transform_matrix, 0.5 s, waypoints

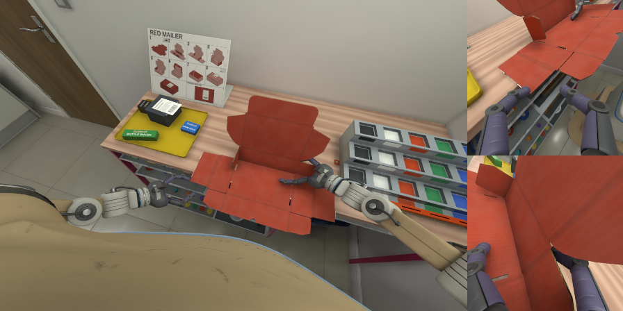R 493 -103 926, 55 77 -34, 82 -41 39, 70, tips 0 -93 133, 0 -6 130. L 277 260 902, 63 -57 -52, -73 -67 -15, 49, tips 0 32 146, 0 -33 147. Base. Head 17 57. Camera 76 22 1530, 52 16 -84, 29 -96 0
right matrix: -0.161 0.821 0.547 0.493 0.494 -0.413 0.765 -0.103 0.854 0.393 -0.339 0.926; gripper: 0.070; thumb: 0.000 -0.093 0.133; index: 0.000 -0.006 0.130
left matrix: 0.259 -0.730 0.632 0.277 -0.476 -0.666 -0.574 0.260 0.840 -0.153 -0.520 0.902; gripper: 0.049; thumb: 0.000 0.032 0.146; index: 0.000 -0.033 0.147
base: 0.000 0.000 0.000
head: 0.299 0.999

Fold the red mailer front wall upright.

right matrix: -0.218 0.782 0.584 0.491 0.543 -0.400 0.738 -0.105 0.811 0.479 -0.337 0.912; gripper: 0.056; thumb: 0.000 -0.090 0.135; index: 0.000 -0.010 0.127
left matrix: 0.288 -0.705 0.649 0.205 -0.284 -0.710 -0.645 0.205 0.915 0.002 -0.404 0.903; thumb: 0.000 0.033 0.146; index: 0.000 -0.034 0.147
